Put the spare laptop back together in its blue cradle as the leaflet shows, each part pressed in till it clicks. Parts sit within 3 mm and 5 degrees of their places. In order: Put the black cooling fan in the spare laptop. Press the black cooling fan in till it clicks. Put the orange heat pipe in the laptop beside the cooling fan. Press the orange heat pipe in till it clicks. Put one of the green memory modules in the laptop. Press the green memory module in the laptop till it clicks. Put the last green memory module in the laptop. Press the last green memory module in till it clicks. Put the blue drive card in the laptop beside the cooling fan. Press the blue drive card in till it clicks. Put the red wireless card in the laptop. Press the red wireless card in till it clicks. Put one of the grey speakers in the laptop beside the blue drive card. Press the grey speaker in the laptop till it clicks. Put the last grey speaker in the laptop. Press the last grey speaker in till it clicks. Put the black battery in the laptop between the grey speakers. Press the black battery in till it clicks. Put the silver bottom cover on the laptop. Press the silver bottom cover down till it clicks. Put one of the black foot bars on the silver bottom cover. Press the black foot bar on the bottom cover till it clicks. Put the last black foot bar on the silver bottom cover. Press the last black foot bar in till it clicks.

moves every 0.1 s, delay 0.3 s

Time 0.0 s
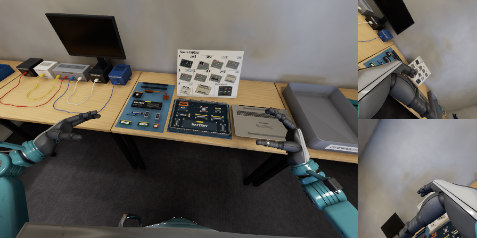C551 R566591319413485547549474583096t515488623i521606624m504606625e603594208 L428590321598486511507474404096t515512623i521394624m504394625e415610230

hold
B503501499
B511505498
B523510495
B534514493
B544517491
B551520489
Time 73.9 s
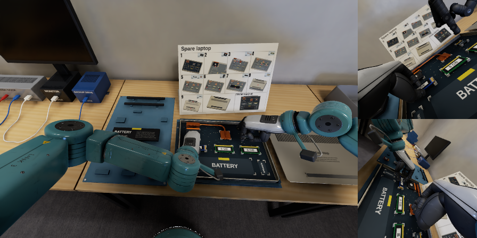C551 R554609319488599508417486554000t521544581i517548624m506543575e623570247 L514625320516596524493525404003t516465624i516440625m506455563e432578299

Lt500503500i500497500
Li500496500
hold
Lt500504501i500495501m500500501
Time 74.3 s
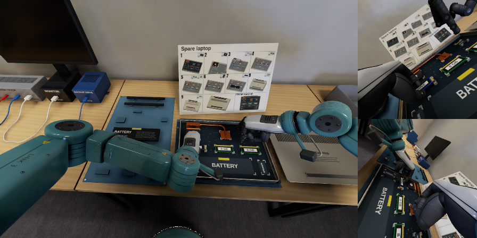C551 R554609319488599508417486554000t521544581i517548624m506543575e623570247 L514625320516596524493525404006t516467624i516438625m506455563e432578299

Lt499506501i499495501m500501505
L500499500t499506500m500502507
L500498500m500502508
L500498500t500503500m500500503
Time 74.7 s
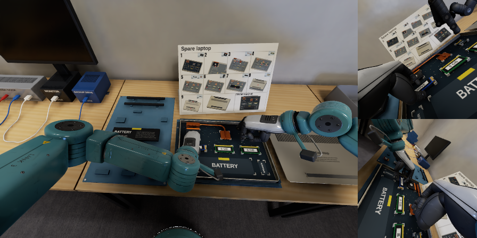C551 R554609319488599508417486554000t521544581i517548624m506543575e623570247 L513626320516596524493525403012t516471624i516433625m506455563e432578299

Lm500500502
Lm500500502
Lm500500502
Lm500500502
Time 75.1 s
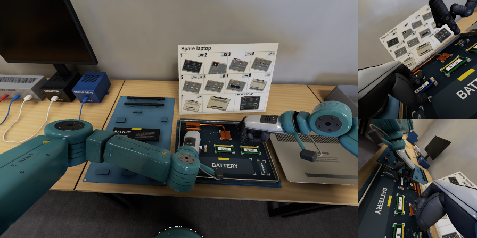C551 R554609319488599508417486554000t521544581i517548624m506543575e623570247 L513625320516596524493525403018t515476624i516430626m506457570e432577299

Lm500500502
hold
L500500500500500499500m500499501
L499500501498501494500
L498501502495501488500
L498501503493500485500e477501496
L498501502492500485500
L499501502493501485500
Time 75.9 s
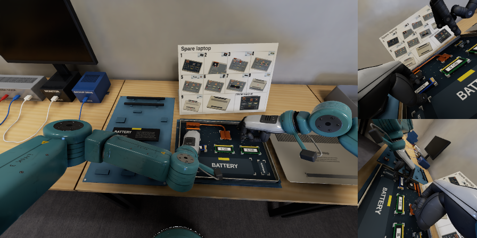C551 R554609319488599508417486554000t521544581i517548624m506543575e623570247 L514625320519595523493524403018t515477624i516430626m506457574e431578299

L498502503493501485500
L498503503493500485500
L498502502493500485500
L498502502493500486500
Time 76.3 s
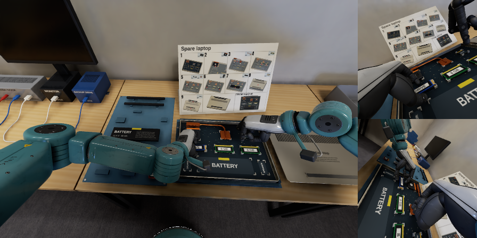C551 R554609319488599508417486554000t521544581i517548624m506543575e623570247 L514625320539591513497515401018t515477624i516430626m506456574e421579296

L498502502493501486500e484501492
L499503501
L500502501499500497500
hold
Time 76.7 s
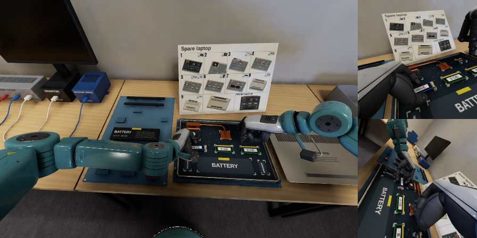C551 R554609319488599508417486554000t521544581i517548624m506543575e623570247 L514625321558581503499505400018t515477624i516430626m506456574e413581292

L500501500
hold
Lt500495500i500506499
hold
